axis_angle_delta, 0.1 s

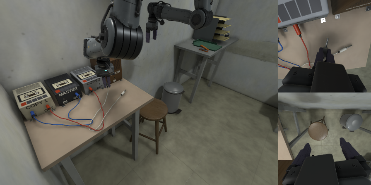R 301 -318 218, 0 0 -100, 0 -100 0, 94. L 279 206 80, -1 0 -100, -58 -82 1, 12. Base. Camera -238 646 533, 44 -66 -61, -82 -57 3

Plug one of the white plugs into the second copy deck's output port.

right position: 0.0 0.0 0.0
left position: 1.7 0.1 -1.5; rotation: 0.02 -0.01 1.00 14.4; gripper: 0.0
